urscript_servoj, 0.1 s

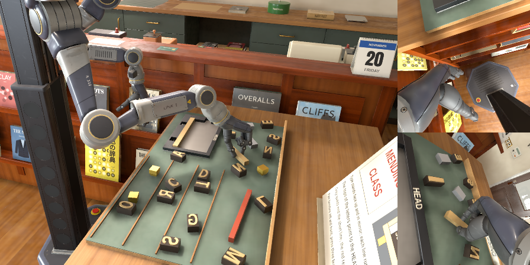R joints 41 39 -75 82 21 -54 2, 576 -150 33, 16 -21 -96, 86 51 3, 6, tips 15 31 125, 16 59 126, 6 44 74, -10 40 66, -22 39 59. L joints 20 -42 -15 125 -1 -80 0, 164 126 -9, -52 -22 -82, -84 -3 54, 96, tips 15 12 123, 21 -106 124, 4 -106 125, -13 -107 122, -28 -104 102. Torso joints 671. Base. Camera 492 -1079 645, -4 86 -51, 100 6 3
servoj([0.7211, 0.6736, -1.3169, 1.4285, 0.3604, -0.9442, 0.0316]) # right
rq_move(239) # right
set_thumb([0.015, 0.031, 0.125]) # right
set_index([0.016, 0.059, 0.126]) # right
set_middle([0.006, 0.044, 0.074]) # right
set_ring([-0.010, 0.040, 0.066]) # right
set_little([-0.022, 0.039, 0.059]) # right
servoj([0.3434, -0.7375, -0.2669, 2.1826, -0.0089, -1.3955, 0.0087]) # left
rq_move(0) # left
set_thumb([0.015, 0.012, 0.123]) # left
set_index([0.021, -0.106, 0.124]) # left
set_middle([0.004, -0.106, 0.125]) # left
set_ring([-0.013, -0.107, 0.122]) # left
set_little([-0.028, -0.104, 0.102]) # left
set_torso([0.671])
set_base([0.000, 0.000, 0.0000])

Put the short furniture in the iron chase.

servoj([0.7225, 0.6748, -1.3162, 1.4324, 0.3620, -0.9481, 0.0306]) # right
rq_move(255) # right
set_thumb([0.016, 0.043, 0.121]) # right
set_index([0.018, 0.049, 0.122]) # right
set_middle([0.006, 0.044, 0.071]) # right
set_ring([-0.010, 0.040, 0.063]) # right
set_little([-0.020, 0.039, 0.056]) # right
